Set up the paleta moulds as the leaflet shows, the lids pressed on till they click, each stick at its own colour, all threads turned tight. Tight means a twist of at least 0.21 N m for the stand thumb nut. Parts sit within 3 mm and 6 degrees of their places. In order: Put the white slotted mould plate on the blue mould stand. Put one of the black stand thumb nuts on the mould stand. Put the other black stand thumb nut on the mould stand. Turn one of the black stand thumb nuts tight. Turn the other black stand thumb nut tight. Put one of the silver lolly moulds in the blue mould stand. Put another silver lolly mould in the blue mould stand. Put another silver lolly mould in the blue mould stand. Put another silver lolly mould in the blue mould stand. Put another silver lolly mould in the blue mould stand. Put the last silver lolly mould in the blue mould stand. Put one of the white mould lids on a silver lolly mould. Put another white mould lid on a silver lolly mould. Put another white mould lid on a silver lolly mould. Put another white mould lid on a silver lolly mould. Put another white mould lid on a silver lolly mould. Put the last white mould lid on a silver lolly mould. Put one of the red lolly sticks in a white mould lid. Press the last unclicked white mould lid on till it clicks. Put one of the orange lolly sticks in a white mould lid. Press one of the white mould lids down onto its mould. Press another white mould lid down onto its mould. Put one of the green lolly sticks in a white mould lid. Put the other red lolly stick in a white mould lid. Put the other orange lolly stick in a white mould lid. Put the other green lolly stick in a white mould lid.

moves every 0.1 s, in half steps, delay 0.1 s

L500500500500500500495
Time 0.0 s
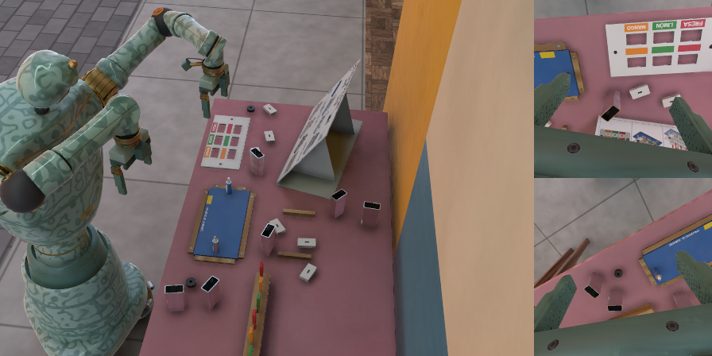C545 R424777531500600499540500592110e378732476 L469795630501600500540500592110e426755687

L499506507500506500500
L502516520500518500468e498528512
R497498500 L509536537500536500500e495556522
L514556557500554500472e486570530
L515572565500566500500
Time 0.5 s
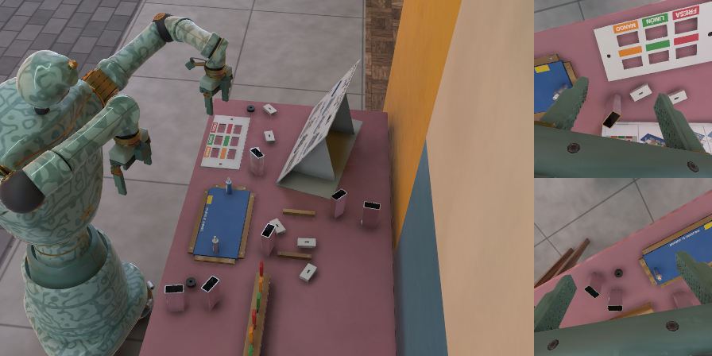C545 R424777531500600500540500592110e378732476 L471801637500600500558500581059e425762689

L513582564498570499500
L512590556498572499500
L511598544501574498500
L508600532501572498500
L505600522498568499500
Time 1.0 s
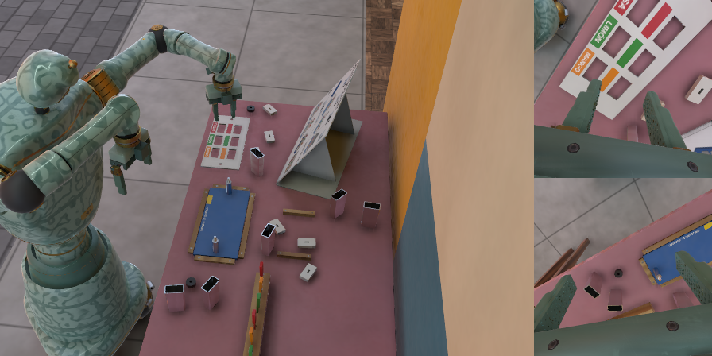C545 R424777531500600500540500592110e378732476 L474826652500600500597500526047e418777696

L502584514498556499500
L499558504500538497500
L500530500500522497500
hold
hold
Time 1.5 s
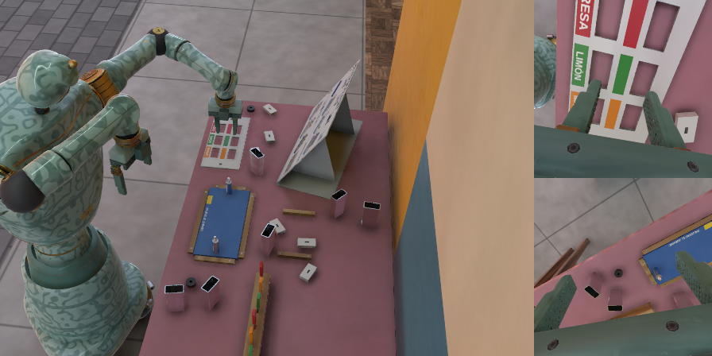C545 R424777531500600500540500592110e378732476 L475843655500600500599500487047e416780697

L498498499
hold
hold
L498498499
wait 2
L498500499
L499510502
L498522503
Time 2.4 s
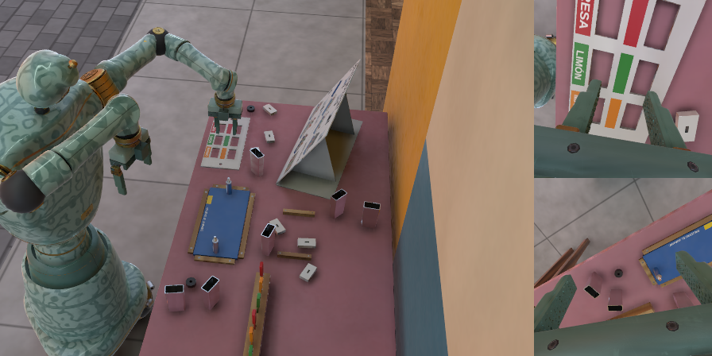C545 R424777531500600499540500592110e378732476 L475843655500600499599499488047e416780697

L499536504
L498544506
L498538503
L497528500
hold
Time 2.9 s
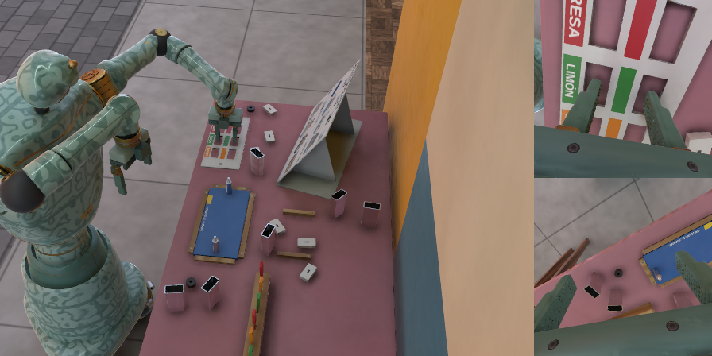C545 R424777531500600499540500592110e378732476 L474854656500600500599500487047e417780697

L499502502
hold
hold
L500500500500500500460
L500500500500500500460
L498500499500500500461
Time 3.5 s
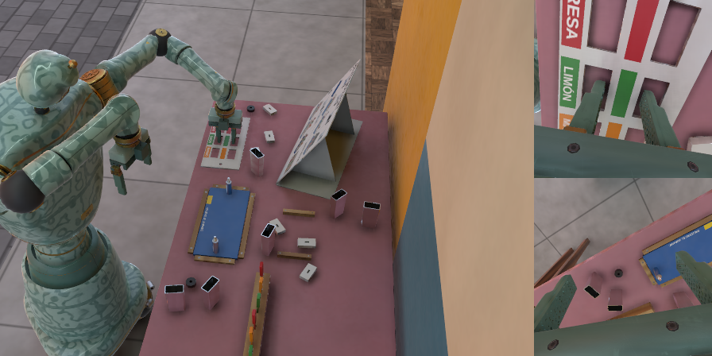C545 R424777531500600499540500592110e378732476 L474855656500600500599499487031e417780697

hold
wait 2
L500486500
L498470499
L494446488
L487428474502502501500
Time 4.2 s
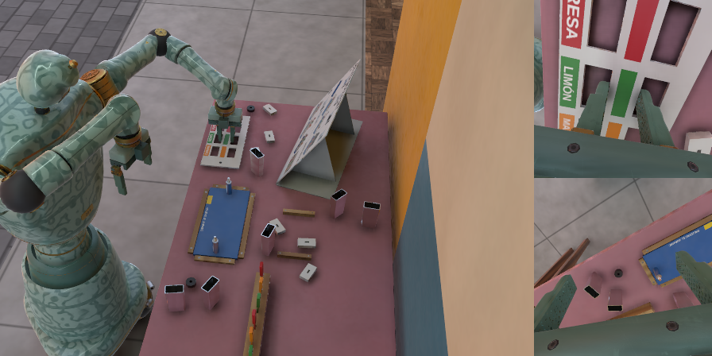C545 R424777531500600499540500592110e378732476 L474852656501600500599499487031e417780697

L480430451502504501500
L472444429500504500500
L465458416500504500500
L461468411
L460472409500504503500
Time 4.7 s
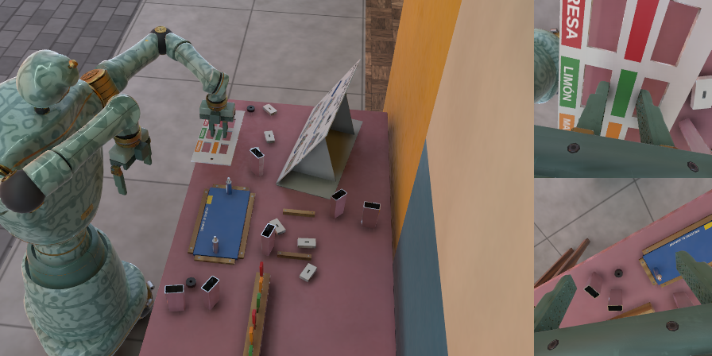C545 R424777531500600499540500592110e378732476 L468836640501600500599499485031e420777695

L461472411
L461474411500504500500
L461474411
Re498500499 L463474415500504500500e548458443
L468476424e542460444
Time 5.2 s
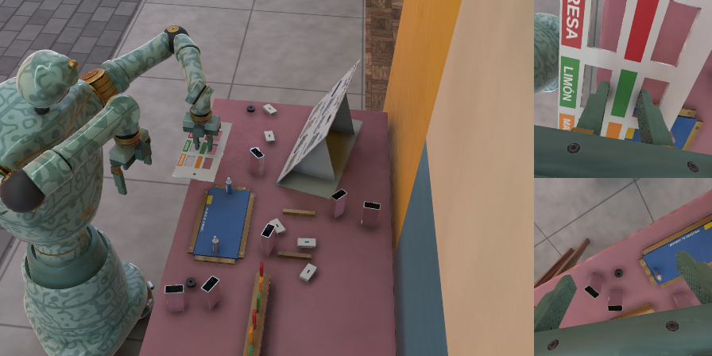C545 R424777531500600499540500592110e378732476 L458829615500600501598500482031e434769683

L476482443e529470457
L485488465497502500500
L492494484
hold
hold
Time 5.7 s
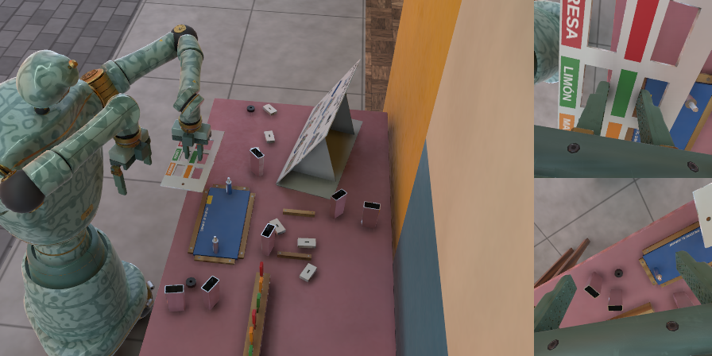C545 R424777531500600499540500592110e378732476 L453825602500600500598500480031e441762673

hold
B501500500
B503502501
B506503502
B509505503
B513507504
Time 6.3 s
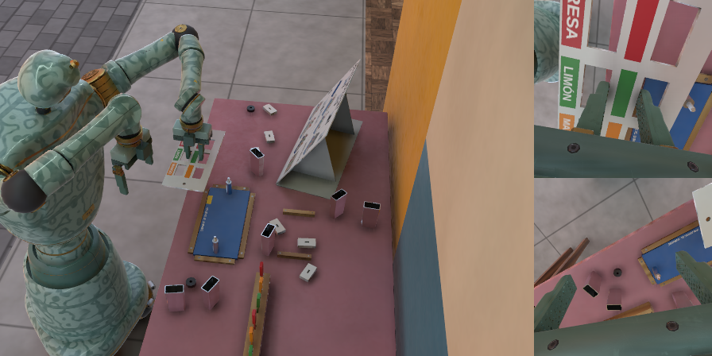C545 R425777532500600499539500592110e380732476 L454825602500600500598499480031e443762673

B516508504
B518509505
B519510505
B521511506
B523512507
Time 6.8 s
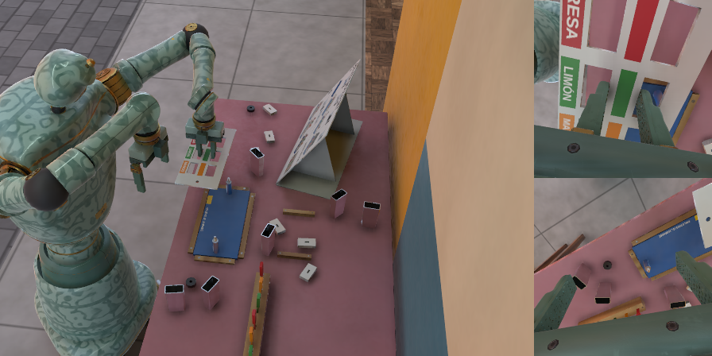C545 R436777534500600500538500593110e392732478 L464825605500600500598500482031e451762676

B524512507
B525513507
B525513507
B523512507
B522511506
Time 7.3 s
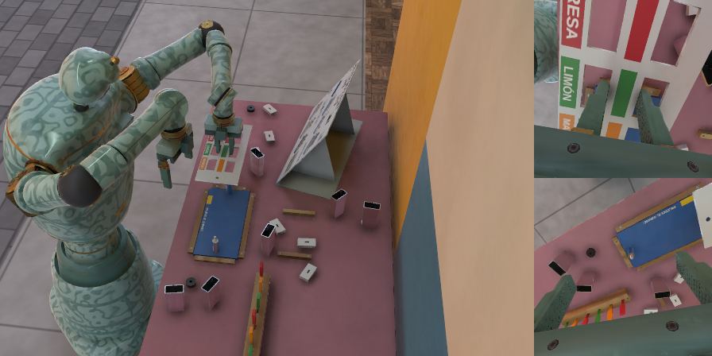C545 R453777538500600500535500594110e410732480 L478825609500600500599500485031e463762680

B521511506
B519510505
B517509505
B514507504
B511506503
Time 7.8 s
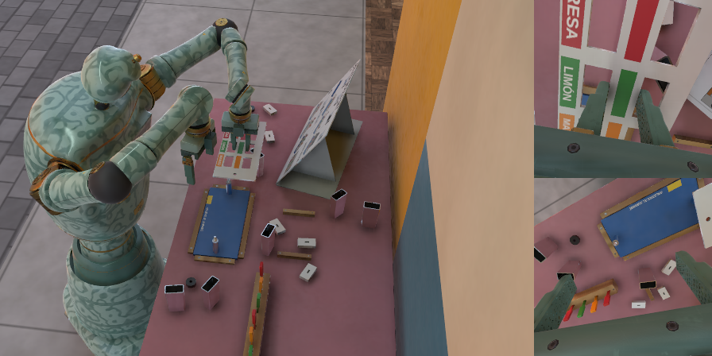C545 R466777541500600500533500594110e424732483 L490825614500600500599500487031e474762684

B509505502
B506502501
hold
hold
hold
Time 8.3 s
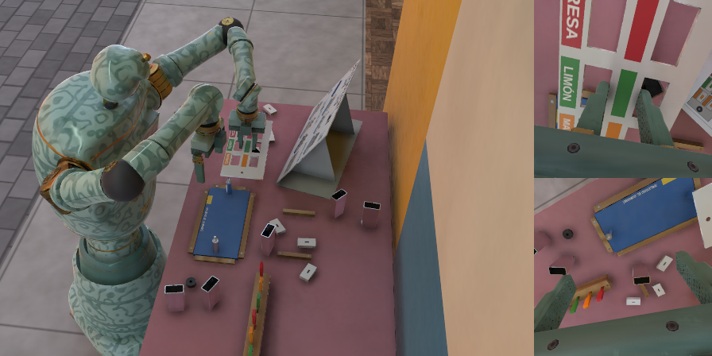C545 R471778542500600500532500595110e430732484 L495825615500600500599500488031e478762685

L499498502
hold
hold
hold
hold
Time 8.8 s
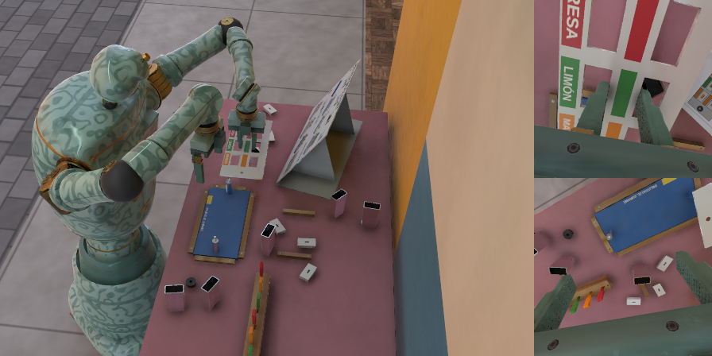C545 R471777542500600500532500595110e429732484 L494825615500600500599500488031e477762685

R498500499 L498498499
R495508493 L493496489
R490518484 L487496474
R479536468 L476494450
R471552456 L465492431
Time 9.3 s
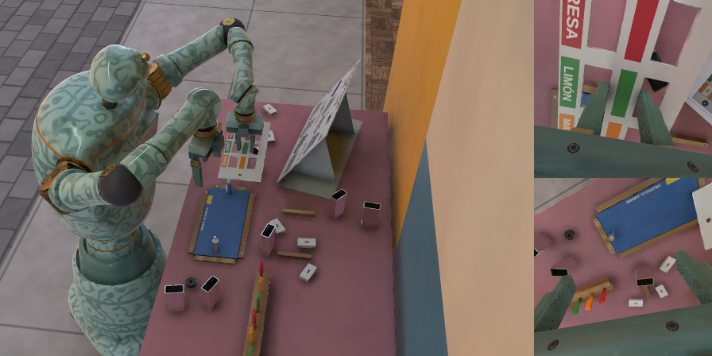C545 R469780540501600499532500595110e429733482 L492825611500600500599500488031e479761683

R465562447 L459490419
R464566446 L456490414500500500500
R464562449 L456488411
R469556452 L456490411
R476540466 L457494412500500500500
